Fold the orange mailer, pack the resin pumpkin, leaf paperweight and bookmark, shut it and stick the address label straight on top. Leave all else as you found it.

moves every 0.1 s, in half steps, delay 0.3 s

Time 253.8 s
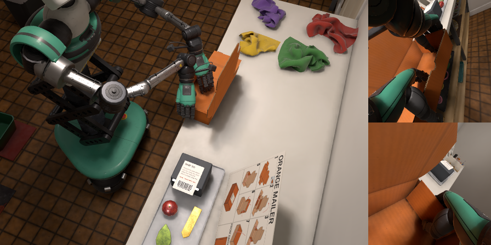C558 R506809465507600497496497400029t517526623i519573625m503566624r488566621l473568610e436755441 L513810507503600507460495592096t515508622i521394624m505397626r488393622l472396602e458781594

R505478494513504482500t498482501i501513500m500515501r500516500l500517500 Lm500509503
R504478491513504477500t498475500i501516500m501518500r500518500l500518498 Lm500508503
R505478489513504477500t498472499i501517500m501518500r500518500l500515496
R506482487515502476500t499473496i501516499m500518500r500514500l501510496 Lm500507503
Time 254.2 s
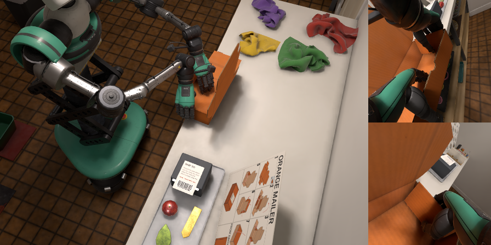C558 R506807466514599507492508401038t517522623i519578625m503572625r487573622l473575610e434755437 L513810507503600507460495592096t515509623i521394624m505398625r488393622l472396602e458781594

R509486486517500477500t500477493i501511499m500517500r500516500l500512494 Lm500506503
R507488485520500476500t500495499i500506499
R507490485520500476500t500505502r500507500l499506497 Lm499505502
R508492484514494475500t500509504 Lm499504502
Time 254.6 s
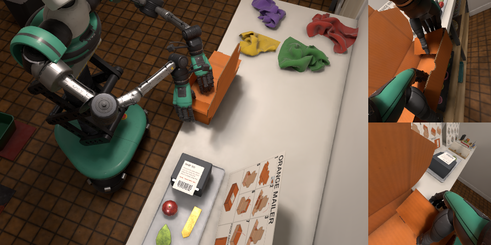C558 R507801464531594515492519402094t515488623i521600625m504596626r487595622l473596607e430755429 L513810507503600507460495592096t516508622i521394624m505397626r488393622l472396602e458781594

R509496485506488474500
R509498485502482472500 L501532507512502508500m499503502
R509502485499480473500 L503532508514504509500m499502502
R509502486500486485500t500502501i501499501e472496474 L503532508514506509500
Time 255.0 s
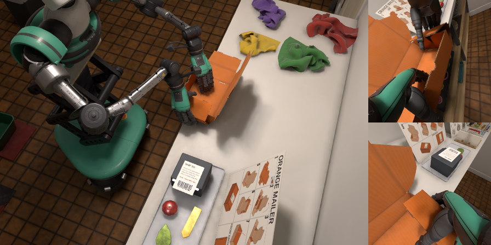C558 R508798462546585527498532405096t515485622i521606624m504606625r487607622l472603603e422758420 L513810508503600507460495592096t516508622i521394624m504397626r488393622l472396602e458781594

R505504489503494499500t500503501 L505534509511506510500m500502502
R504504491503498508500t498504501i503496502 L505534509511506510500m500501502
R504506491503500512500t498505502 Lm500500502
R503506493503500512500i502496501
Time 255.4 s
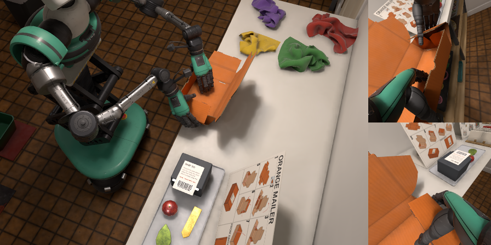C558 R509797459556576533514531406096t516485622i519609623m504606625r487607622l472604602e415758414 L513810508504600508463494593096t516508622i521394624m504396626r488393622l472396602e459780594

R502506490503500512500i502497501 Lm500500502
R506508492502492501500t499506502 Lm500499502
R513508495504482486500i501497501
R517508497506474478500i501497501 Lt498500500
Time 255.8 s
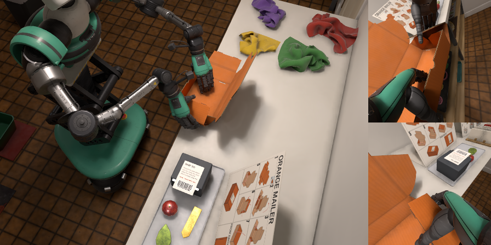C558 R509797458551579535512534407096t515485622i521607624m504606625r487607622l472604602e415757414 L514810508504600508465494594096t516508622i521394624m504396625r488393622l472396602e459780594

R519508498506472474500 Lm500499502
R520508500506470472500t495506501i504494502
R519508502507468470500t492506501i504493503 Lm502499502
R518508504507466470500t488505501i505490504
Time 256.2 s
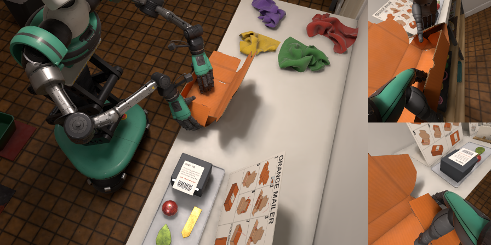C558 R510797457552575542522535409096t519487623i519608623m504606625r487607622l472604602e411758411 L514810508504600508465494594096t516508622i521394624m503395625r488393622l472396602e459780594

R517508506505466469500t486502500i506488504e462504482
R516510508507466475500t484503500i506487504e471500486 Lm504500501
R515512507508466482500t482505501i507488504e479496488
R515512511509464485500i509485505
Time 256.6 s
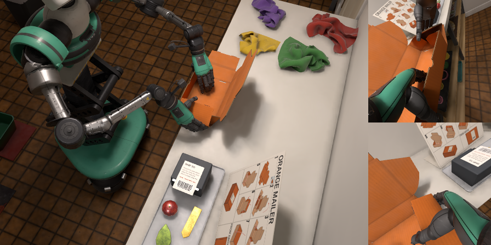C558 R513797457556563554543533416096t526489623i517611621m504607625r487607622l472604602e404760407 L514810508504600508465494593096t516508623i521394624m501393625r488393622l472396602e459780594

R513514515509462485500t478504500i509482506 Lm505502502
R512510512510466487500t483505499i503487503 Lm506502502
R512508512510468489500t486504499
R503508512507476490500t488504499i501492502 Lm506502502
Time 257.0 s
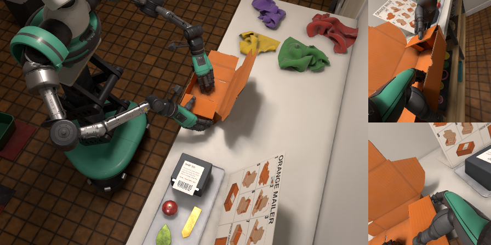C558 R515797458552552567562531428096t518488623i522603625m504607625r487607622l472604602e400759405 L514810509504600508464494593096t515509622i521394624m501392625r488393622l472396602e459780594

R493510521t489504499i502491502 L495532502m507502503
R489514524498492495500i502491502 Lm507502503
R493518523496496494500 Lm508503503
R497518521496496494500
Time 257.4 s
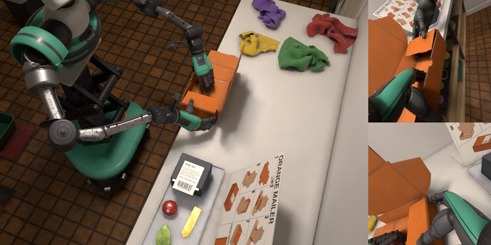C558 R516797459544544579575530441096t513489623i522600626m504607625r487607622l472604602e399757404 L514810508504600509464493593096t515509622i521394624m502393625r488393622l472396602e459780594

R498518519497494496500t486499498i501488503
R500516520t486499497 Lt498499500m508503502
Rt485498497 L495532502510504511500
Rt485497497i500487503
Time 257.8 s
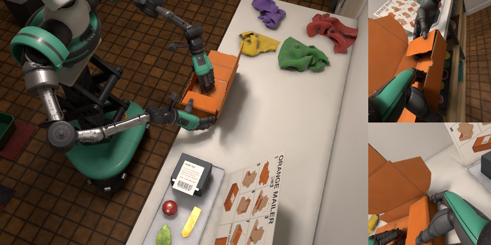C558 R515797460546543578576527441096t516492624i523604625m504607625r487607622l472604602e398759404 L514810509505600508463494593096t516509622i521394624m503393625r488393622l472396602e459780594

Rt489496497 Lm508504502
Rt489495497
Rt489495496
Rt492494497
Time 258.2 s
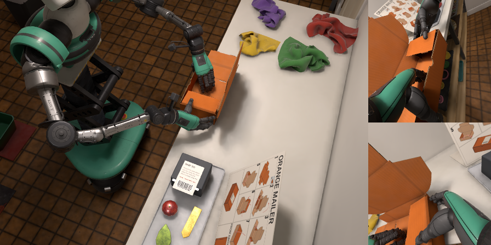C558 R515797460546543578576527441096t517492624i522604625m504607625r487607622l472604602e398759404 L515810509505600508463494593096t516508622i521394624m503393625r488393622l472396602e459780594

Rt493494497i500487503
Lt497500500
Rt497496498 Lm508505502
Rt494498498i499487503
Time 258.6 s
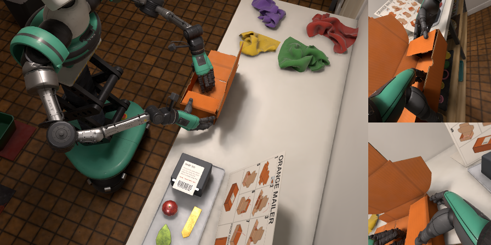C558 R515797460546543578576526441096t517489623i522604625m504607625r487607622l472604602e398760404 L515810509505600508463494593096t516508622i521394624m504393625r488393622l472396602e459780594

Rt498498498
Rt494500499 L492532503
Rt495500500i498487503
Rt494501500 Lt498499500
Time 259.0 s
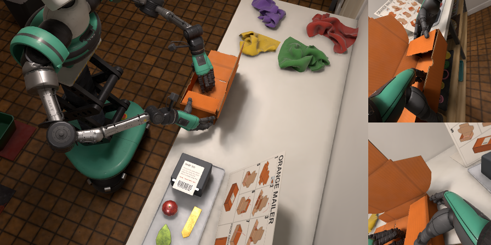C558 R515798460546543577576525440096t518485621i522604625m504607625r487607622l472604602e397760404 L515810509505600508463494593096t515509622i521394624m504393625r488393622l472396602e459780594

Lt498499500m507506502
Rt494502500
Rt495502500
Rt497502501 Lm505507502
Rt494503501
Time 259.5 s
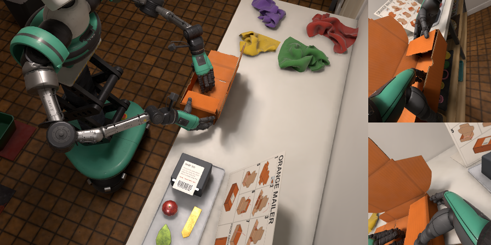C558 R515797460546543577576525441096t518485621i521604625m504607625r487607622l472604602e397760404 L514810509504600508463494593096t515508622i521394624m505392625r488393622l472396602e459780594

hold
Rt494504500i498487503 Lm504507502
hold
Rt495505501 Lm504508503
Rt495506501 Lm503508503
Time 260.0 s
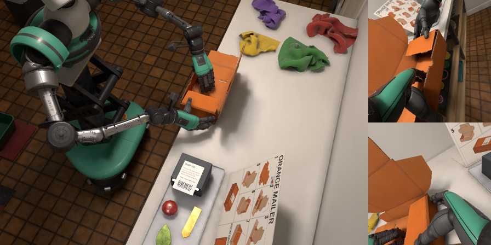C558 R515797460546543578577525441096t518486622i521605625m504607625r487607622l472604602e397760404 L514810509504600508463494593096t514508622i521394624m506392625r488393622l472396602e459780594

Rt495506501
Rt496507501 Lm503509503
Rt495507501
Ri500486503
Rt494504500 Lm503509504
hold
Lt499499500m503510504
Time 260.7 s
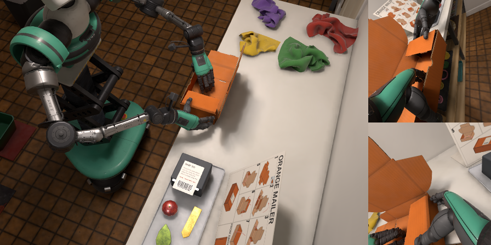C558 R515797460546543578577525441096t518489623i520605624m504607625r487607622l472604602e397760404 L514810508504600508464494593096t514508622i521394624m504392624r488393622l472396602e459780594

hold
hold
hold
Lt499500500m503510502
Lt499500500
Lt500500501
Lt500499500
Lt500499500
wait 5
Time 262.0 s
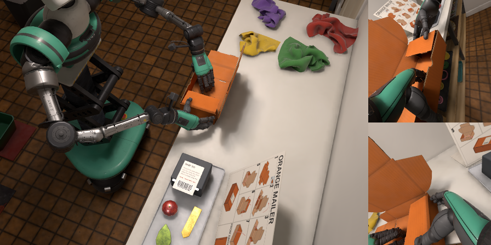C558 R515797460546543578577525441096t518488622i521605624m504607625r487607622l472604602e397760404 L514810508504600508464494593096t515508622i521394624m504393625r488393622l472396602e459780594

hold
Lm503511503
hold
hold
hold
hold
Rt493505501
hold
Lm504511503
hold
hold
hold
hold
Lm503512503
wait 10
Ri500486503
Lm504513503
hold
Ri500486504 L496532505
hold
hold
Rt493505500
hold
hold
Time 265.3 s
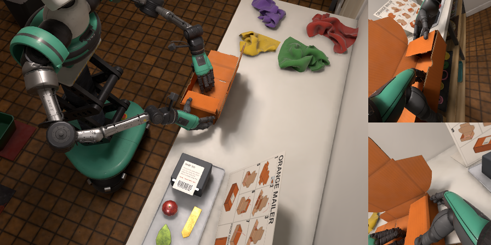C558 R515797460546543578577525441096t518489622i521605624m504607625r487607622l472604602e397760404 L514810508504600508464494593096t515508622i521394624m504393625r488393622l472396602e459780594

Rt493504501
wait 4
Rt492505500 Lm503513503
hold
hold
Rt493504500
hold
hold
Rt493505501
hold
Lt500499500
hold
Rt494505500
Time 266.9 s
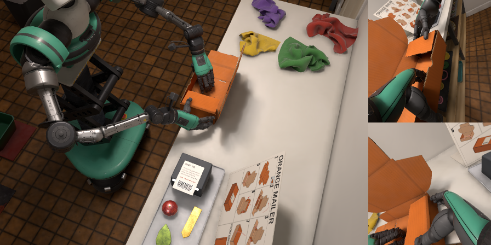C558 R515797460546543578576525441096t518488622i521605624m504607625r487607622l472604602e397760404 L514810508504600508464494593096t515508622i521394624m504393625r488393622l472396602e459780594

Lt499500500
Rt493504500i499486503
Lm504514503
Rt493504500
Rt494504500
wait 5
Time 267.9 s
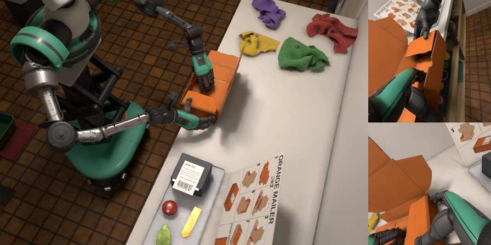C558 R515797460546543578577525441096t518489622i521606624m504607625r487607622l472604602e397760404 L514810508504600508464494593096t516508622i521394624m504393625r488393622l472396602e459780594

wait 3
Rt493504500
Ri500486503
R502510510503492508500 L496532505511502510500
R501504503505488513500e517460492 L494534504511500510500
R501500498507486514500 L491534505511498510500
R500498496507484514500 L491534505513496510500
R499500493507478510500i499487503
R500502491507470503500i500489503 Lm502514503
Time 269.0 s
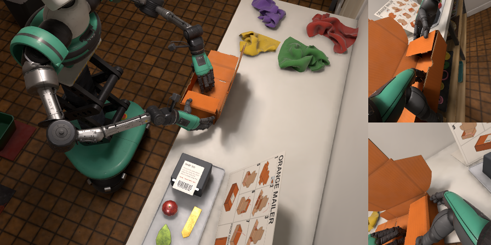C558 R515797460541544580577530444096t515491622i522604624m504607625r487607622l472604602e399757404 L514810508504600507463495593096t515508622i521394624m505394625r488393622l472396602e459780594

R501504489509466495500
R500506491508464493500t500500501
R498508495504468486500t503496501i501494501 Lm502513503
R496510498500476480500
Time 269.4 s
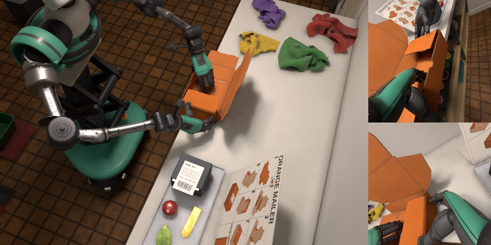C558 R514796457527542587583536457095t512493622i520598626m504607625r487607622l472604602e401752403 L514810508504600508461494592096t515508622i521394624m505394625r488393622l472396602e458780594

R497514505494488475500t502497500i501496501 L492534507m502513503
R497516512489498473500
R499512513491502481500t501499500i501498500 Lm502513503
R499508511
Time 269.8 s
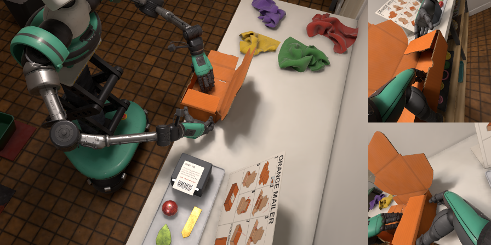C558 R513798454516539591593526472096t514489623i520596627m504607625r487607622l472604602e400760406 L514810508504600508461494592096t515508622i521394624m505394625r488393622l472396602e458780594

Ri502499500
Ri502498501 Lm502513503
Ri502497501 Lt501500500
R503502508i501498500
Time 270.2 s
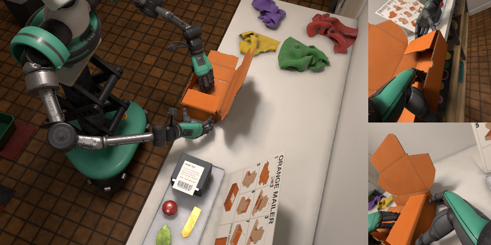C558 R513799455522541588594514470096t515488623i520597626m504607625r487607622l472604602e397763406 L514810508504600508461494592096t515508622i521394624m504394625r488393622l472396602e458780594

hold
Ri501499500
Ri501497501
Ri501496501
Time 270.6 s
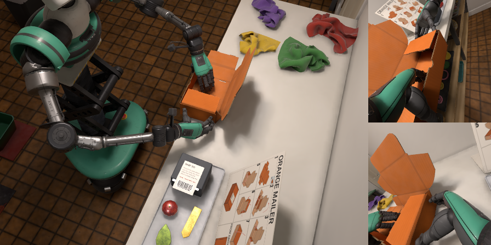C558 R512799455522541588594514470096t515488623i521597626m504607625r487607622l472604602e397763406 L514810508504600508461494592096t516508622i521394624m504394625r488393622l472396602e458780594

hold
Ri501497501
Lt499500500m502512503
hold
Ri502499500
hold
Ri502500500
Ri502499500
hold
Lm503512503
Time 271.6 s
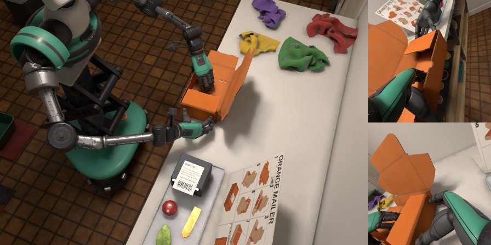C558 R512799455522541588594514470096t515488623i521598626m504607625r487607622l472604602e397763406 L514810508504600508461494592096t515508622i521394624m504394625r488393622l472396602e458780594

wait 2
Ri501498501 Lt501500500
hold
Ri501497501
hold
Ri501498500 Lt499500500
hold
Ri501499500
hold
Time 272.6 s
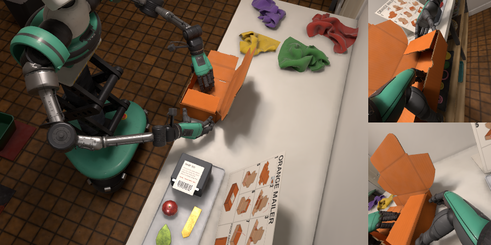C558 R512799455522541588594514469096t515488623i521597626m504607625r487607622l472604602e397763406 L514810508504600508461494592096t516508622i521394624m504394625r488393622l472396602e458780594

hold
Ri501498501
hold
Ri501497501
hold
Ri502498500
Ri502499500
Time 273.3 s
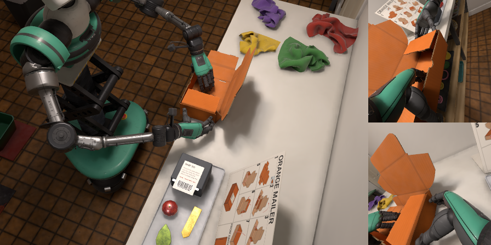C558 R512799455522541588594514470096t515488623i521597626m504607625r487607622l472604602e397763406 L514810508504600508461494592096t516508622i521394624m504394625r488393622l472396602e458780594

Ri502500500
Ri501499500
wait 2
Ri501497501 Lm503511504
Ri501496501
hold
Ri502497501
hold
Lm502511503
Ri501498500
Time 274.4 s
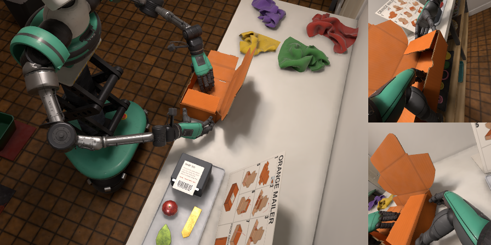C558 R512799455522541588594514469096t515488623i521597626m504607625r487607622l472604602e397763406 L514810508504600508461494592096t516508622i521394624m504394626r488393622l472396602e458780594

Ri501499500 Lm502511502
hold
Ri501498501
hold
R505504504499502502500i502499500
R504506495499516506500
R510506487499522506500i501501499
R528506482500512504500i500501500
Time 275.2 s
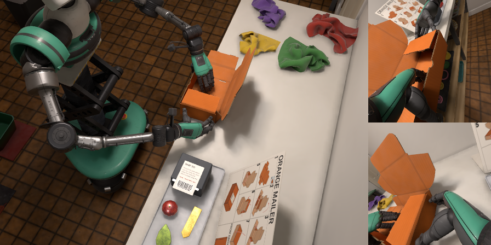C558 R512799455522541588594514470096t515488623i521597627m504607625r487607622l472604602e397763406 L514810508504600508461494592096t516508622i521394624m504393625r488393622l472396602e458780594

R546506482503502504500i499505499
R552508482503498504500i499507498 L495534506511502510500m503512503
R549506485502492505500i499507498
R539504496503482504500 Lm503512503
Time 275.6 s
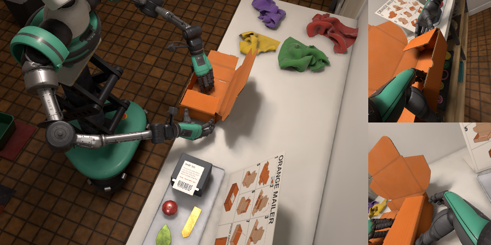C558 R515800452530542585590516460096t515487623i522597626m504607625r487607622l472604602e398759404 L514810508504600508461494592096t516508622i521394624m504393625r488393622l472396602e458780594

R529504505504476502500
R520504509502474501500t501501501
R515502511502474501500 Lm503513503
R512502512503474499500t501502501
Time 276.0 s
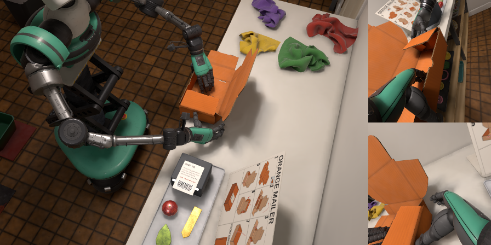C558 R524801450523541588592520467096t515487623i521605624m504607625r487607622l472604602e407764411 L514810508504600507461495592096t516508622i521394624m504393625r488393622l472396602e458781594

R508502512503478499500t502503501
R495502511500488500500
R482500509
R474502508498500499500 Lm503513504
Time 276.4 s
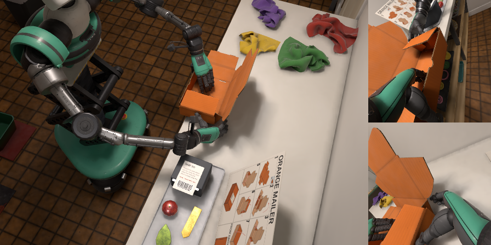C558 R526801452506539592597520485096t514487623i521605624m504607625r487607622l472604602e417765420 L514810508504600507461495592096t516508622i521394624m504393625r488393622l472396602e458781594

R475500511t501500500
R477502511500502500500t501499500e467500471
R480502510500502500500
Lt499500500m503513503
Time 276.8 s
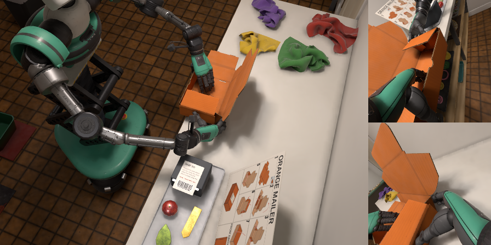C558 R522800454501540592598519490096t516489623i521606624m504607625r487607622l472604602e415766419 L514810508504600507461495592096t516508622i521394624m504393625r488393622l472396602e458781594

Rt500499500
Rt500499499
Rt500498499i500498500
Rm500498500
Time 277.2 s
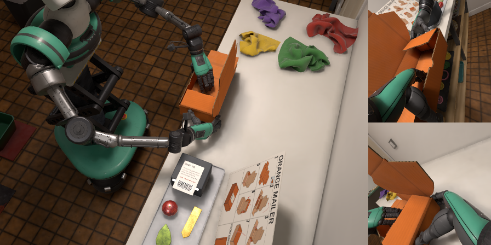C558 R518800456503540592598518489096t516489623i521607624m504607625r487607622l472604602e410766414 L514810508504600507461495592096t516508622i521394624m504393626r488393622l472396602e458781594

R502502501i500498501
Ri499497501
R502502501500500500500i499495502
Ri499494502m500498501
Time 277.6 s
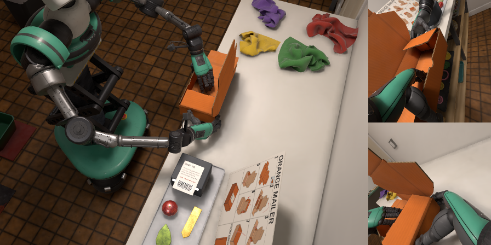C558 R518800456502540592598519489096t515487623i521606623m504607625r487607622l472604602e410766414 L514810508504600507461495592096t516508622i521394624m504393625r488393622l472396602e458781594

Ri500494502 Lm503513502
Rt501500500i500494501
Ri500494501
Rt501501500m500501499 Lm503513503
